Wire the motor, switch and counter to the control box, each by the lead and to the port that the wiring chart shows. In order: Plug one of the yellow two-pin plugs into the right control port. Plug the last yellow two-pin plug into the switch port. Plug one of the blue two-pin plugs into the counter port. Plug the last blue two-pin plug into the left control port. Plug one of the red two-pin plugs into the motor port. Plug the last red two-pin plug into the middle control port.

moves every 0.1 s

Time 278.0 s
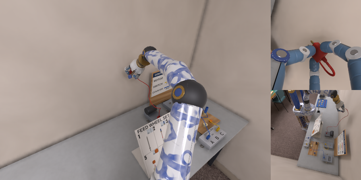C534 R495600440461571559460430559015t500491644i517507645m482507645e541559325 E467535

B476485500
B469481499
B463478499
B460476499
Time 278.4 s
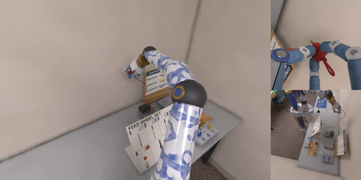C534 R494600440461571559460430559015t500491644i517507645m482507645e540559325 E467535

B459475500
B460475500
Ri483497492 B463477499
B468480499
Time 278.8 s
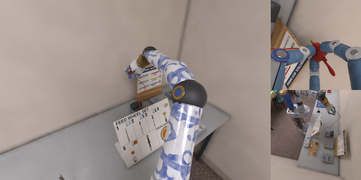C534 R494600440461571559460430559015t500491644i517507645m482507645e540559325 E467535

B475485500
B483490500
B491495500
B496497500
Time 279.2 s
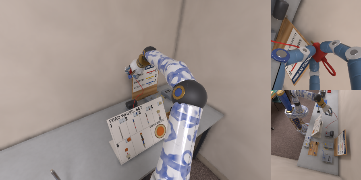C534 R494600440461571559460430559015t500491644i517507645m482507645e540559326 E467535

B497495500
B495491500
B492486500
B489482500
